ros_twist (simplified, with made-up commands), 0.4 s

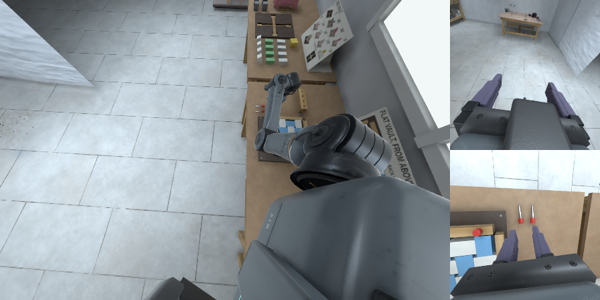R 228 -715 131, 29 -12 -95, 54 -80 27, 32. L 566 425 578, 88 31 -35, 32 -95 -2, 94. Base. Head -62 69. Camera 186 -50 875, 17 -32 -93, -88 -47 0

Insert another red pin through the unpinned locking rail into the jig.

right_twist: {linear: {x: 0.013, y: -0.031, z: -0.146}, angular: {x: 0.51, y: -0.05, z: -0.11}}
right_gripper: {position: 0.032}
left_twist: {linear: {x: 0.000, y: 0.000, z: 0.000}, angular: {x: 0.00, y: 0.00, z: 0.00}}
left_gripper: {position: 0.094}
cmd_vel: {linear: {x: 0.000, y: 0.000}, angular: {z: 0.000}}
head: {pan: 0.00, tilt: 0.00}
